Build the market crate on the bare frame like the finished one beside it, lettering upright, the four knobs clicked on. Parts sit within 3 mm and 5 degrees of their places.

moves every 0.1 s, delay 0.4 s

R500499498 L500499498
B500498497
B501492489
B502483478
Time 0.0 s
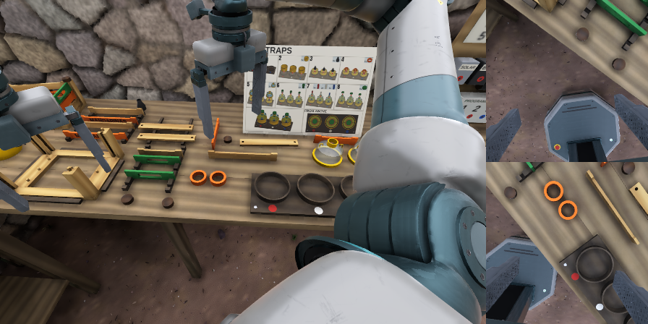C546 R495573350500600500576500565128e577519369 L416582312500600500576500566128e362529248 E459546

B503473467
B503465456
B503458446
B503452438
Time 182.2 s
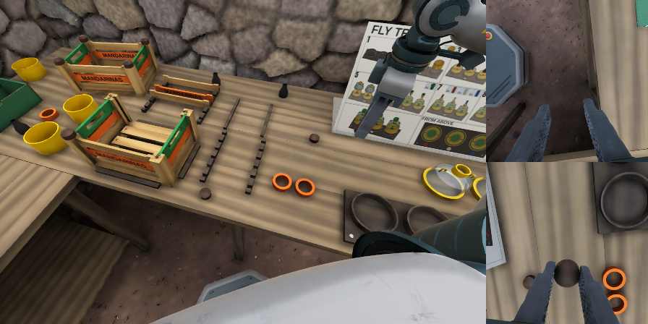C554 R568597344501600501448501415032e643546317 L370590276500600500404500528046e336543201 E482554

R431497496
R444506496
R464513497
R481515498
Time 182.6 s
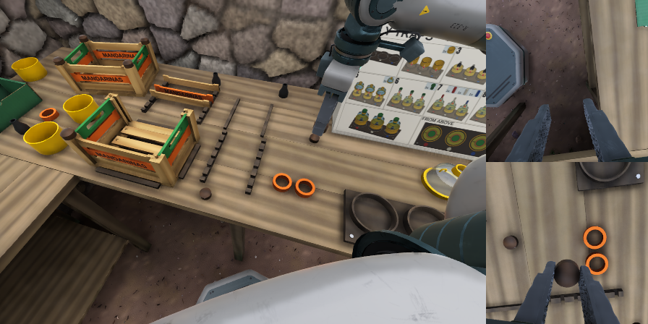C554 R541593343501600500448501414032e621539340 L371590276500600500404500528046e336543201 E482554

R494511499
hold
hold
hold
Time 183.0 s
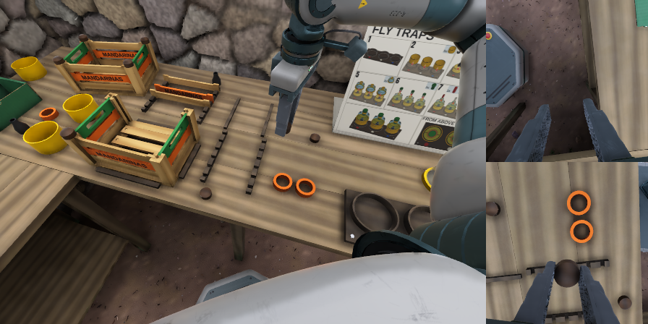C554 R523594342501600500448500414032e606538350 L371590276500600500404500528046e337543201 E482554

hold
hold
hold
R503500500
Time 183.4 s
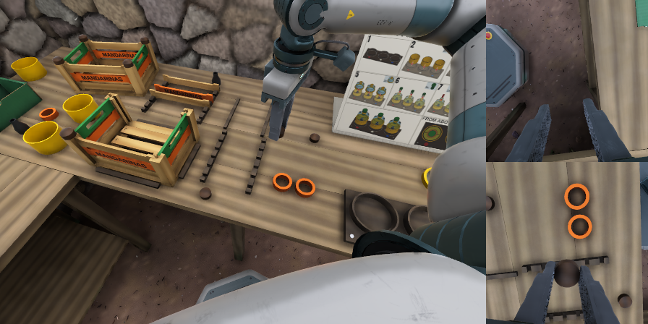C554 R522597342500600500448500414032e606539350 L371589276500600500404500528046e336543201 E482554

hold
hold
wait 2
B501503495
B503510484
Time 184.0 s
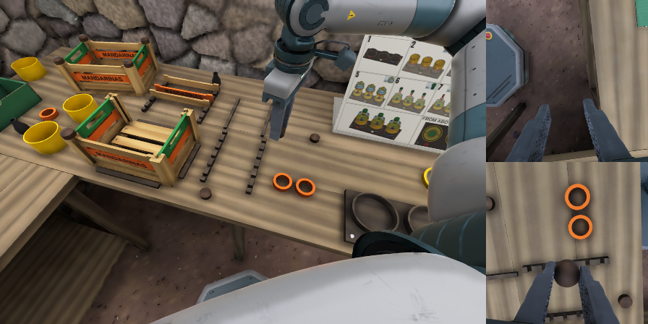C554 R522597342500600500448500414032e606539350 L371589276500600500404500528046e336543201 E482554

B506520469
B510529455
B513537443
B515543435
B516546429
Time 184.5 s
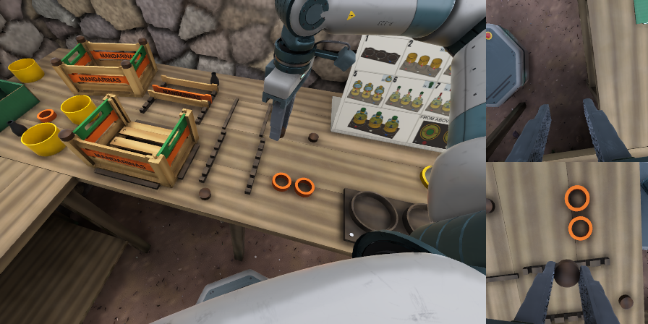C554 R522597342500600500448500414032e606539348 L370589276500600500404500528046e334543203 E481554

B517547426
B517546426
B516544430
B515539437
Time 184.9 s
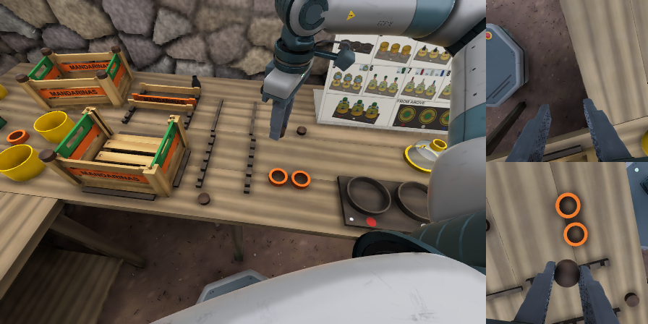C554 R522597342500600500448500414032e607539347 L370589276500600500404500528046e333543206 E482554

B512533447
B509526459
B505517473
R503499498500500500500 B503508487
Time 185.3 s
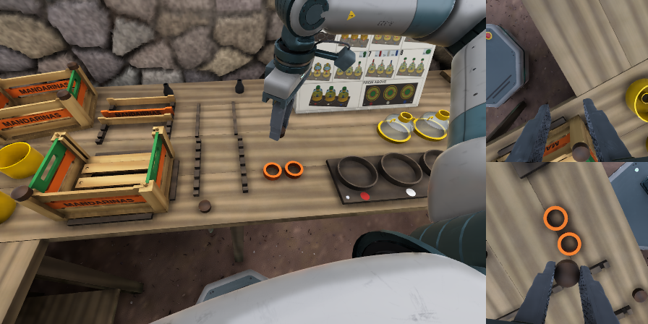C554 R522597342500600500448500414032e607539348 L371590276500600500404500528046e334543205 E482554

B503508487
B506517474
B510528457
B513534449
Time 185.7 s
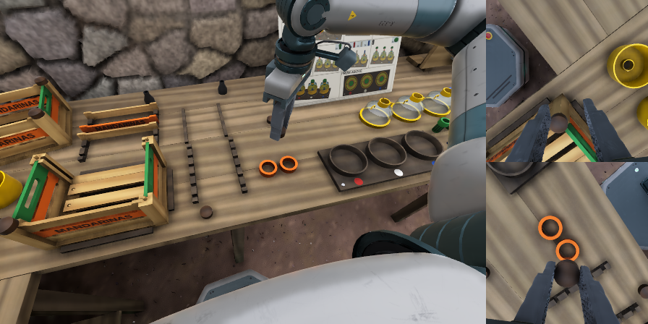C554 R523597342500600500448500414032e608539349 L371590276500600500404500528046e337542201 E482554

B513533452
B509525465
R503499499 B504511483
hold
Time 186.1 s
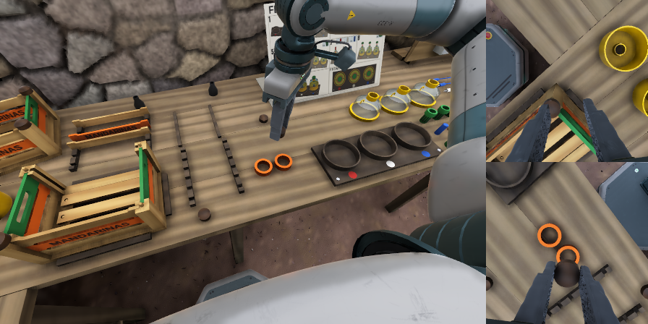C554 R522597342500600500448500414032e605539348 L370589276499600500404499528046e333543205 E481554

hold
hold
hold
hold
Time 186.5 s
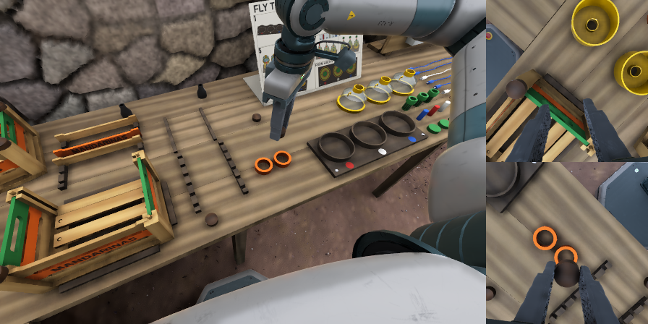C554 R523597342501600500448500414032e609539349 L371590276500600500404500528046e338542201 E482554

hold
hold
hold
hold
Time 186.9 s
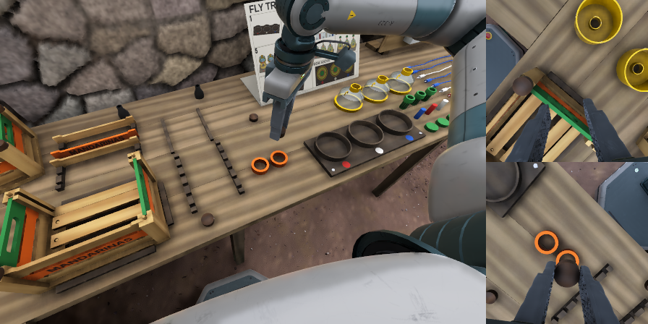C554 R522597342500600500448500414032e606539350 L370589276500600500404500528046e336543201 E481554

hold
hold
E502500
E518500
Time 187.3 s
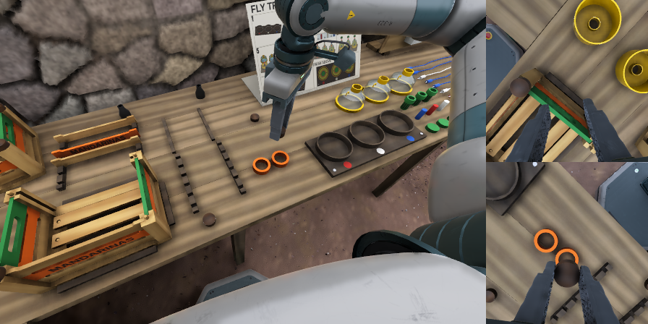C554 R522597342500600500448500414032e606539350 L371589276500600500404500528046e336543201 E482554

E548499
E582498
E609497
E621497
E615497
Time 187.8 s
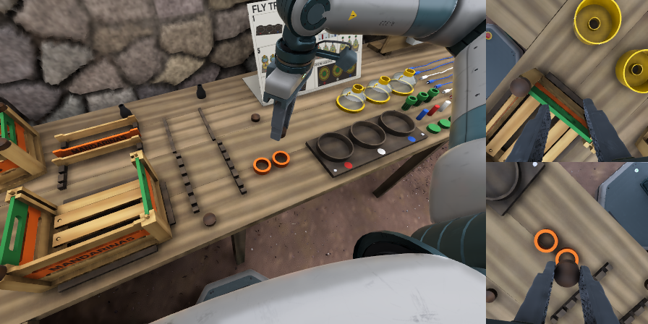C554 R524597342500600500447500415032e608539348 L371589278500600500404500529046e336543204 E482554

E592498
E556499
hold
hold
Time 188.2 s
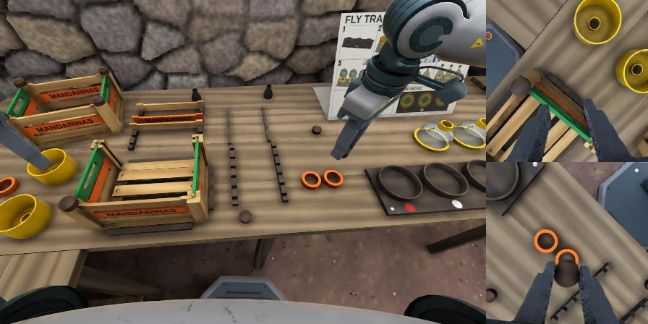C554 R570597319500600500415500448032e648539288 L405590330500600500428500569046e340543280 E509554

hold
hold
hold
hold
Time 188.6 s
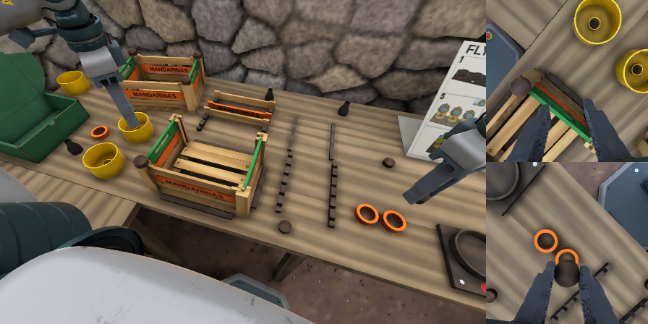C554 R589597300500600500405500470032e657540250 L432590351500600500447500585046e356543317 E523553

R496491499
R488483500
R467480503
R446483506
R430490509e462480567
R423497510e453482572
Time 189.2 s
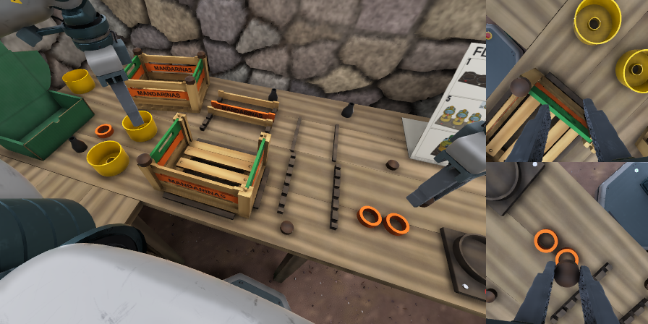C554 R589597299500600500404500471032e657539248 L433590351500600500448500585046e357543319 E524553

R420502509e448485571
R420503508e442487568
R420504508
R420504508
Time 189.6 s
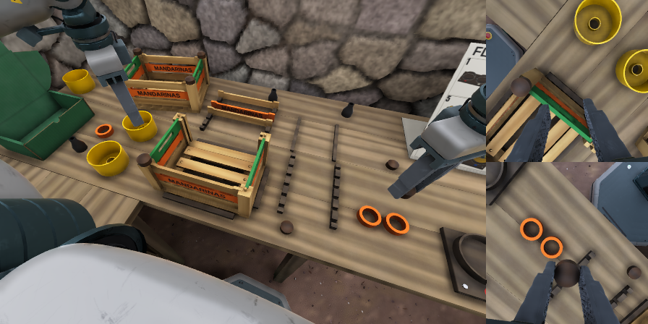C554 R571591301501600500404501471032e645531269 L433590351500600500448500585046e357543319 E524553

R420504509
R420504509
R422507509
R426510508
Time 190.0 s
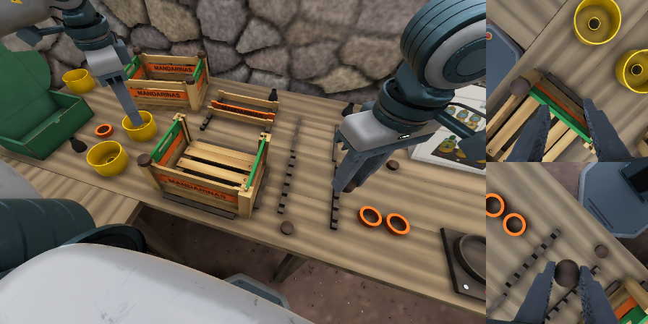C554 R544592305501600500404501471032e624527292 L433590351500600500447500585046e357543319 E524553

R439518507
R454524505
R474525502
R489520501
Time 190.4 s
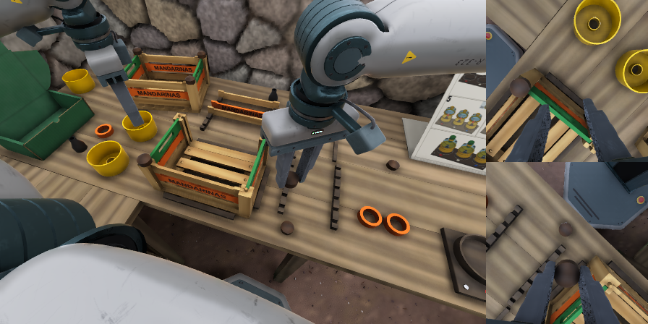C554 R518594308501600499404501471032e599526308 L433590351500600500447500585046e358543319 E524553

R498512499501500501500
hold
hold
hold
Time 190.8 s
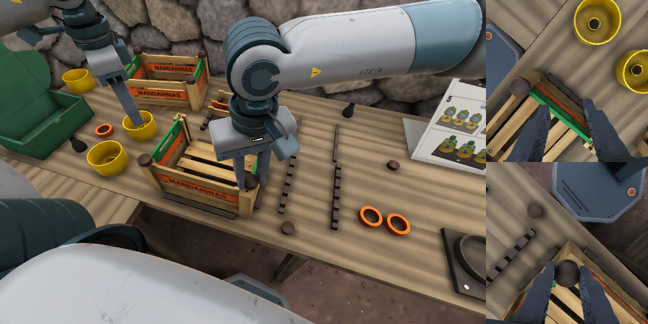C554 R503602310501600500404501471032e587530313 L433590351500600500447500585046e358543319 E524553

R500501499
R500504499
R500506499
R500507498
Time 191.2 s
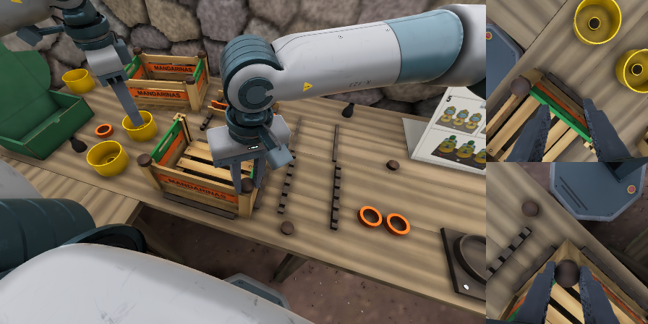C554 R502604310500600500404500471032e587531313 L433590351500600500448500585046e358543319 E524553

R500508498
R500508498
R500506499
hold
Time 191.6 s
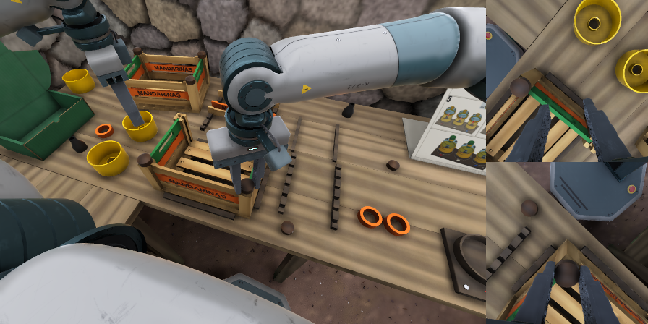C554 R502606310500600500404500471032e587533313 L433590351500600500447500585046e358543319 E524553

hold
R500501499500500500510
hold
hold
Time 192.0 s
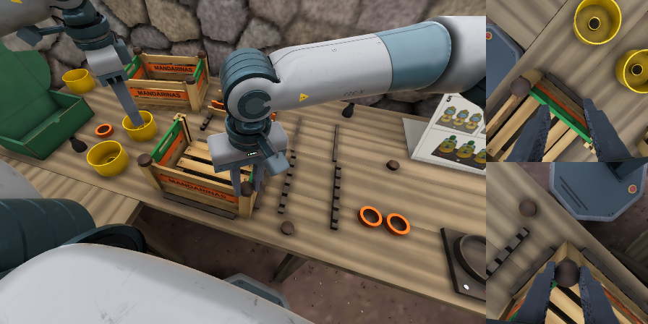C554 R502608310500600500404500471032e586534314 L433590351500600500448500585046e358543319 E524553

hold
R501498498
R501494498
R501489499
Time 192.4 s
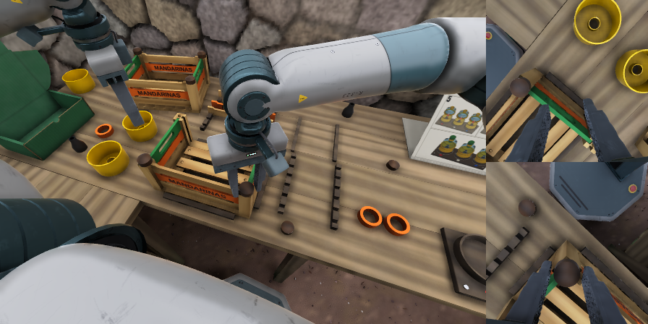C554 R502608310500600500404500471042e586534314 L433590351500600500447500585046e358543318 E524553

R501485499
R500485499
R500489498
hold
hold
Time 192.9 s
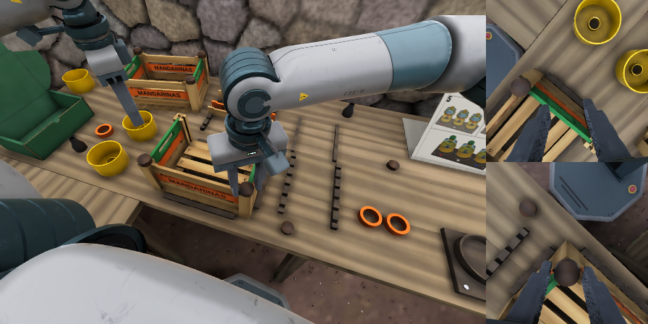C554 R502606310500600500404500471042e586532313 L433590351500600500448500585046e358543319 E524553

R501499499500500500468
hold
hold
hold
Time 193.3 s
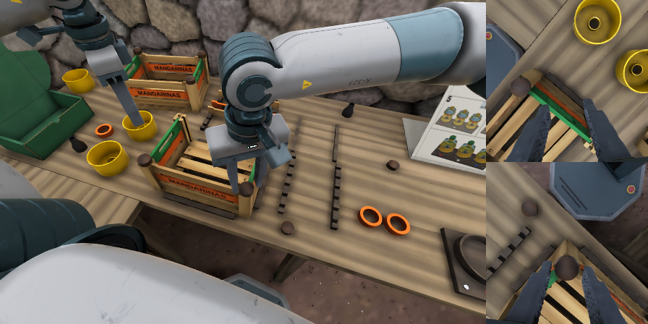C554 R502603310500600500404500471042e586531313 L433590351500600500448500585046e358543319 E524553

hold
R500503499
R500506499
R501510499
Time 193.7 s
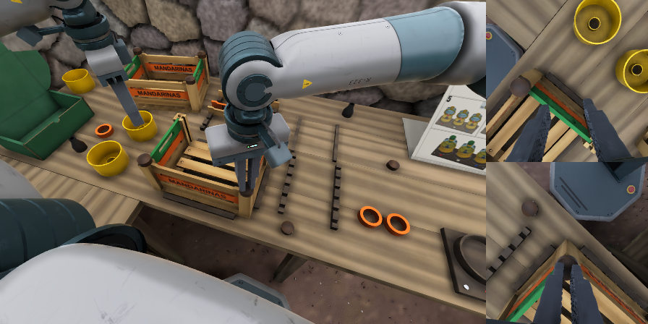C554 R502603310500600500404500471010e586531313 L433590351500600500448500585046e358543319 E524553

R501513499
R501515499
R501517498
hold
hold
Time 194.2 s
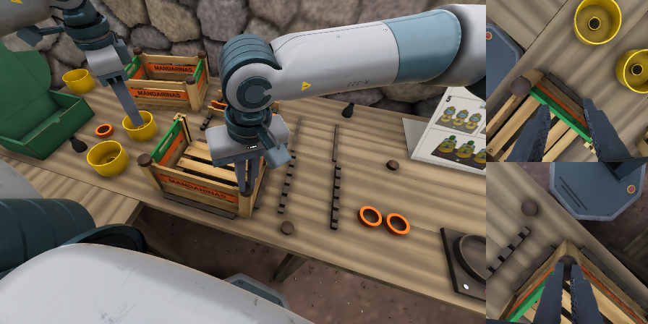C553 R502604310500600501404500471010e586532314 L433590351500600500448500585046e358543319 E524553

R501511498
R501506498
R501501498
R501498498500500500532
R501497498
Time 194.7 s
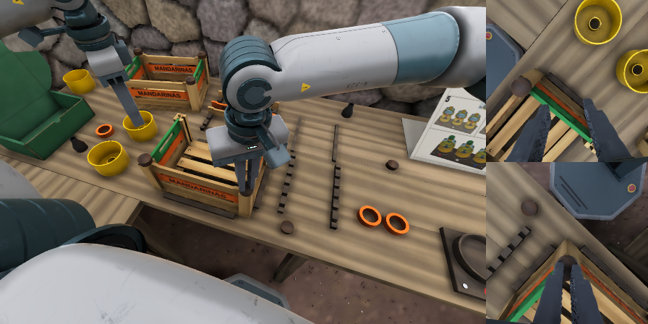C553 R502604311500600501404500471010e586532314 L433590352500600500448500585046e358543319 E524553

hold
hold
R500499499
R500505499
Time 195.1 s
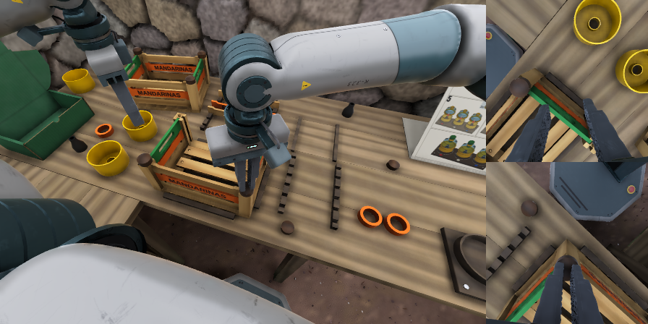C554 R502604310500600500404500471031e587531313 L433590351500600500447500585046e358543319 E524553

R500511499
R501514498
R501511498
R501506499
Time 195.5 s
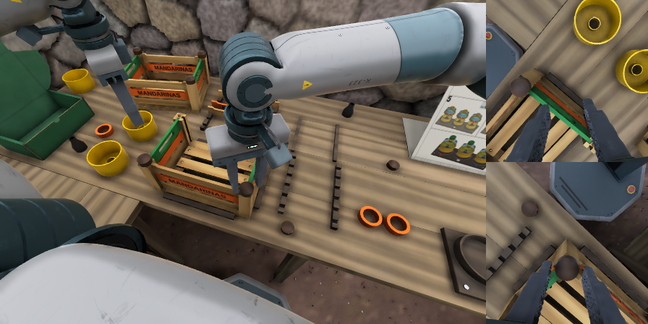C554 R502603310500600500404500471042e586531313 L433589351500600500447500585046e358543319 E524553

R500502499
hold
hold
R500500499500500500497
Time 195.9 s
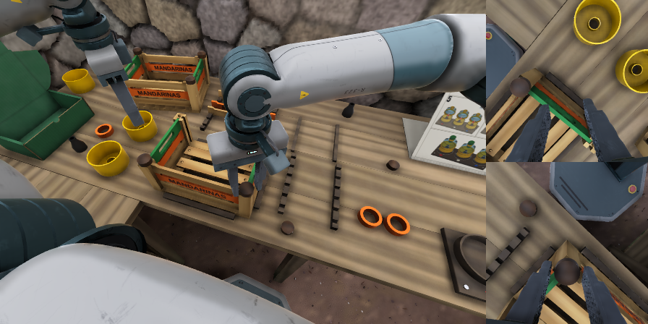C554 R502608310500600500404500471042e586534314 L433590351500600500447500585046e358543319 E524553

R501500499500500500496
hold
R501499498500500500497
hold
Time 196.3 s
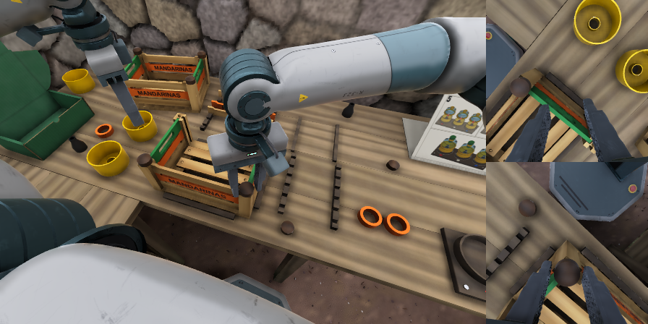C554 R502608310500600500404500471039e586534314 L433590351500600500448500585046e358543319 E524553

R500499498500500500497
hold
hold
hold
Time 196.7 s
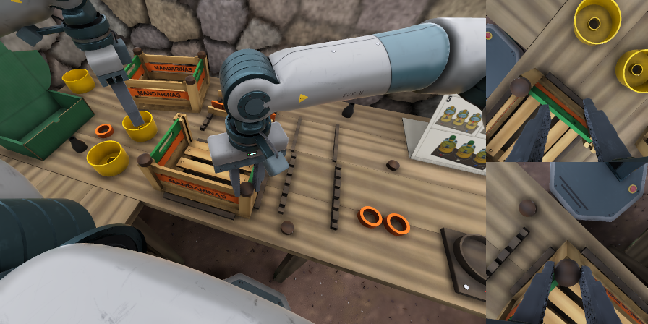C554 R502608310500600500404500471035e586534314 L433590351500600500447500585046e358543319 E524553

R500498499
R500497499
R500495499
R500494499
R500495499500500500496
R501496499500500500509
hold
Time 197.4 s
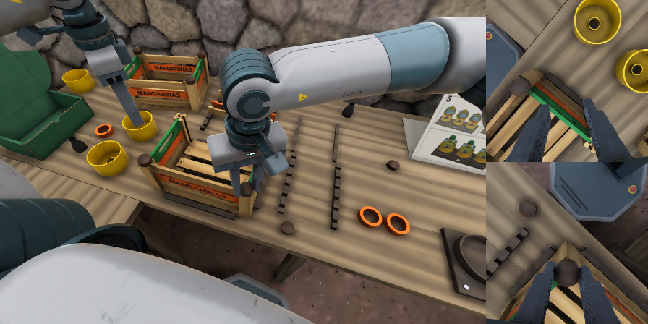C554 R502608310500600500404500471034e586534314 L433590351500600500448500585046e358543319 E524553

hold
hold
hold
hold
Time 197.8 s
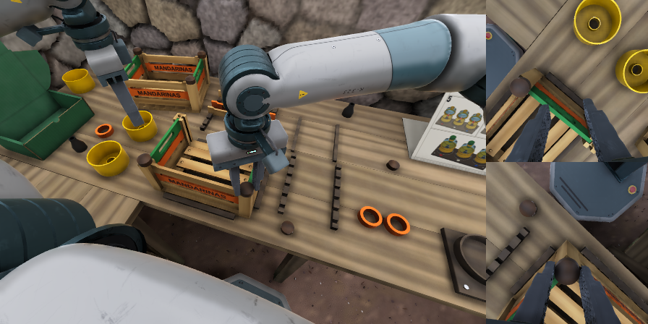C554 R502607310500600500404500471034e586533314 L433590351500600500447500585046e358543319 E524553

R501499498501500500512 L505492502500502500497
R501497498 L511486507500504501496
R501489498e500490498 L527490520500509501500
R505480498 L543501532499513502497
R522471493 L554514541499517503500
R542467487 L558522545499520503497e556483554
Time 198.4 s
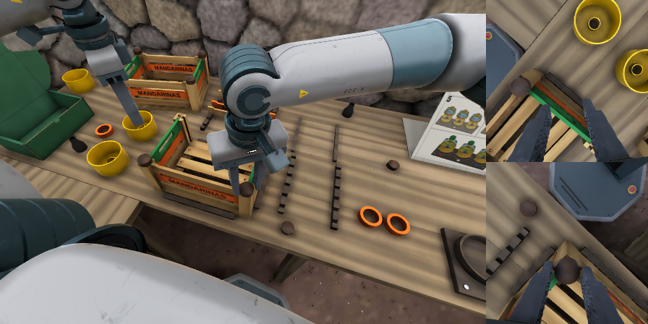C554 R502607310500600500404500471046e587533314 L434589352500600500448500586042e359541320 E524553

R560471481 L559527546500522503500e559488551
R570479478 L560528545500524503497e562492548
R575487476 L559529545500525503500
R577490475499500500500 L558529546501525504497
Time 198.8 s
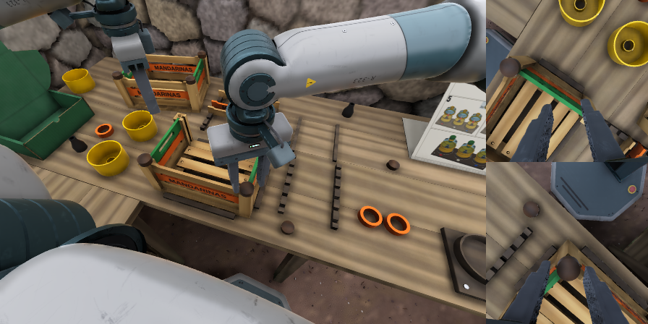C554 R506600309500600501404500471046e593527310 L448589363497600499462500593036e374535336 E524553

R577492475 L558529547501525504500
R577492474 L558529547501524503497
R577492474 L556531545502522503500e569511528
R577492473 L553534542502520502500
